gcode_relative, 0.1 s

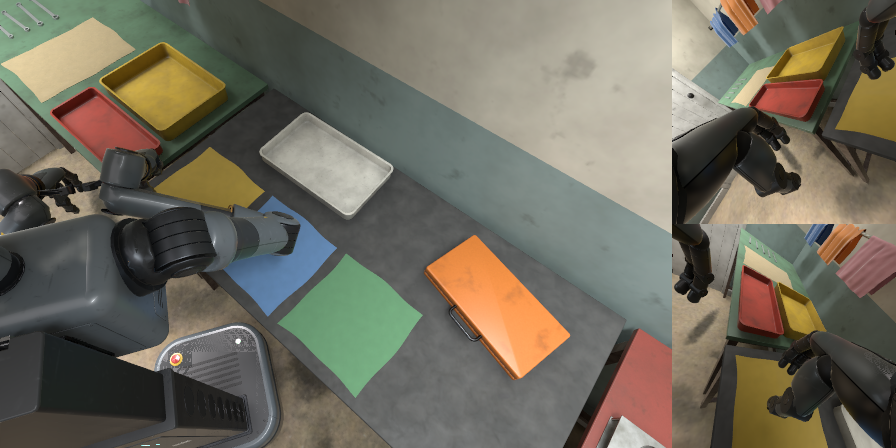R 421 -95 155, 1 0 -100, 100 -1 1, 45, tips 17 16 123, 26 78 125, 6 77 125, -13 41 67. L 422 94 156, 1 0 -100, -100 1 -1, 46, tips 17 -15 124, 26 -78 125, 6 -78 125, -13 -40 67. Base. Camera -265 -390 977, 46 -14 -88, -28 -96 0

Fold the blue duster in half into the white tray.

T1 G91 G1 X0.0 Y0.0 Z0.0 A0.0 B0.0 C0.0 S45.1
M100 (base) 0.0 0.0 -3.8
